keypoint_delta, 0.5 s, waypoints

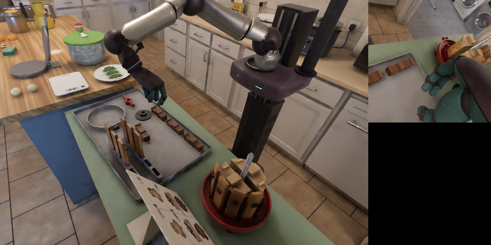R -96 447 632, 1 100 -2, 95 -1 -32, 22, tips 15 28 124, 23 65 125, 6 66 126, -10 40 66, -21 40 59. Base. Camera 1536, 2 66 75, 100 -4 0

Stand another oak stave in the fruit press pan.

R477520459519500530474500471t500500500i500500500m500500500r500500500l500500500
